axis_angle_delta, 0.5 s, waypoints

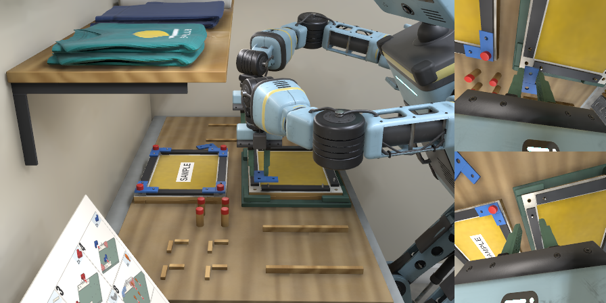R 542 -190 119, 0 0 -100, -100 0 0, 35. L 529 49 103, -1 0 -100, -100 2 1, 25. Base. Camera 586 1230 655, 2 -92 -39, -100 -2 -1

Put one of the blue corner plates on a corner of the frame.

right position: 0.0 0.0 0.0
left position: 0.8 -3.3 -1.8; rotation: -0.35 -0.68 0.65 0.9; gripper: 0.1
base: 0.0 0.0 0.0
